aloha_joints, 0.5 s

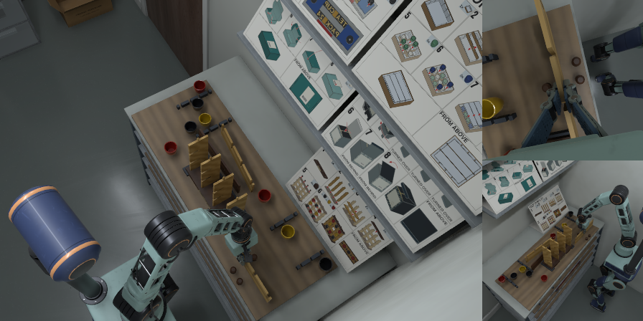R joints -16 20 -11 126 -17 37 -70, 407 -29 96, 0 -24 -97, -100 1 0, 7. Torso joints 374. Base. Camera 92 -285 1744, 28 32 -90, 84 -54 7
[-0.275, 0.349, -0.192, 2.195, -0.300, 0.652, -1.225, 0.05, 0.374, 0.000, 0.000, 0.000]

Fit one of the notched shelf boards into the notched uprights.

[0.002, 0.240, -0.065, 2.089, 0.084, 0.901, -1.780, 0.00, 0.374, 0.000, 0.000, 0.000]
